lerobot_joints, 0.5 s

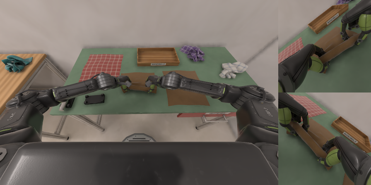R joints 60 43 -82 118 35 -61 70, 446 -65 874, -3 21 -98, 96 27 3, 25, tips 22 22 126, 24 65 126, 7 59 126, -10 43 56, -22 42 51. L joints 54 44 -75 119 34 -64 67, 446 74 874, -2 -20 -98, -97 25 -3, 6, tips 21 -37 122, 24 -63 125, 6 -52 122, -10 -43 56, -22 -42 51. Torso joints 434. Base. Head 0 58. Camera 92 0 1389, 53 0 -85, 0 -100 0
{"right_j1.pos": 60.1, "right_j2.pos": 43.4, "right_j3.pos": -81.7, "right_j4.pos": 118.4, "right_j5.pos": 34.7, "right_j6.pos": -61.0, "right_j7.pos": 70.3, "right_grip.pos": 26, "right_thumb_x.pos": 22.0, "right_thumb_y.pos": 22.0, "right_thumb_z.pos": 125.6, "right_index_x.pos": 23.8, "right_index_y.pos": 64.8, "right_index_z.pos": 126.3, "right_middle_x.pos": 6.8, "right_middle_y.pos": 58.8, "right_middle_z.pos": 125.8, "right_ring_x.pos": -10.0, "right_ring_y.pos": 43.3, "right_ring_z.pos": 55.8, "right_little_x.pos": -21.9, "right_little_y.pos": 41.9, "right_little_z.pos": 51.0, "left_j1.pos": 54.2, "left_j2.pos": 43.9, "left_j3.pos": -75.0, "left_j4.pos": 119.2, "left_j5.pos": 33.7, "left_j6.pos": -63.8, "left_j7.pos": 66.5, "left_grip.pos": 6, "left_thumb_x.pos": 21.2, "left_thumb_y.pos": -36.7, "left_thumb_z.pos": 122.3, "left_index_x.pos": 24.1, "left_index_y.pos": -63.5, "left_index_z.pos": 125.4, "left_middle_x.pos": 6.5, "left_middle_y.pos": -52.1, "left_middle_z.pos": 122.3, "left_ring_x.pos": -10.4, "left_ring_y.pos": -43.0, "left_ring_z.pos": 55.8, "left_little_x.pos": -21.9, "left_little_y.pos": -41.6, "left_little_z.pos": 51.1, "t1.pos": 434.4, "forward.pos": 0.0, "left.pos": 0.0, "turn_left.pos": 0.0, "pan.pos": 0.0, "tilt.pos": 58.0}

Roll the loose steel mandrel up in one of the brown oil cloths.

{"right_j1.pos": 60.2, "right_j2.pos": 43.5, "right_j3.pos": -81.6, "right_j4.pos": 118.4, "right_j5.pos": 34.9, "right_j6.pos": -60.9, "right_j7.pos": 70.1, "right_grip.pos": 10, "right_thumb_x.pos": 18.9, "right_thumb_y.pos": 60.1, "right_thumb_z.pos": 111.6, "right_index_x.pos": 20.8, "right_index_y.pos": 45.8, "right_index_z.pos": 119.4, "right_middle_x.pos": 4.9, "right_middle_y.pos": 43.5, "right_middle_z.pos": 117.9, "right_ring_x.pos": -10.1, "right_ring_y.pos": 43.5, "right_ring_z.pos": 55.6, "right_little_x.pos": -21.4, "right_little_y.pos": 41.6, "right_little_z.pos": 51.4, "left_j1.pos": 54.3, "left_j2.pos": 44.0, "left_j3.pos": -75.0, "left_j4.pos": 119.3, "left_j5.pos": 34.2, "left_j6.pos": -63.5, "left_j7.pos": 66.0, "left_grip.pos": 0, "left_thumb_x.pos": 19.2, "left_thumb_y.pos": -59.7, "left_thumb_z.pos": 112.3, "left_index_x.pos": 21.6, "left_index_y.pos": -45.8, "left_index_z.pos": 119.4, "left_middle_x.pos": 5.8, "left_middle_y.pos": -44.9, "left_middle_z.pos": 118.2, "left_ring_x.pos": -10.7, "left_ring_y.pos": -43.3, "left_ring_z.pos": 55.6, "left_little_x.pos": -21.4, "left_little_y.pos": -41.6, "left_little_z.pos": 51.1, "t1.pos": 434.5, "forward.pos": -0.2, "left.pos": -0.2, "turn_left.pos": 0.0, "pan.pos": 0.0, "tilt.pos": 58.0}
